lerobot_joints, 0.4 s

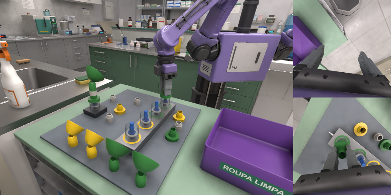R joints 158 -12 -62 136 52 -63 16, 235 -456 110, -1 9 -100, 99 12 0, 25. L joints 152 13 56 91 1 -100 86, 423 19 282, 0 0 -100, 0 100 0, 94. Torso joints 732. Base. Camera 810 -666 371, -88 19 -44, 20 98 4
{"right_j1.pos": 157.6, "right_j2.pos": -12.1, "right_j3.pos": -62.1, "right_j4.pos": 136.3, "right_j5.pos": 51.7, "right_j6.pos": -63.4, "right_j7.pos": 16.4, "right_grip.pos": 27, "left_j1.pos": 151.9, "left_j2.pos": 12.7, "left_j3.pos": 56.5, "left_j4.pos": 91.0, "left_j5.pos": 0.8, "left_j6.pos": -100.3, "left_j7.pos": 86.3, "left_grip.pos": 100, "t1.pos": 731.8, "forward.pos": 0.0, "left.pos": 0.0, "turn_left.pos": 0.0}

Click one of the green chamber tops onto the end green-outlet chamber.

{"right_j1.pos": 157.9, "right_j2.pos": -14.7, "right_j3.pos": -60.7, "right_j4.pos": 139.1, "right_j5.pos": 52.2, "right_j6.pos": -59.6, "right_j7.pos": 15.1, "right_grip.pos": 0, "left_j1.pos": 151.9, "left_j2.pos": 12.8, "left_j3.pos": 56.4, "left_j4.pos": 91.1, "left_j5.pos": 0.7, "left_j6.pos": -100.4, "left_j7.pos": 86.3, "left_grip.pos": 100, "t1.pos": 731.8, "forward.pos": 0.1, "left.pos": 0.0, "turn_left.pos": 0.0}
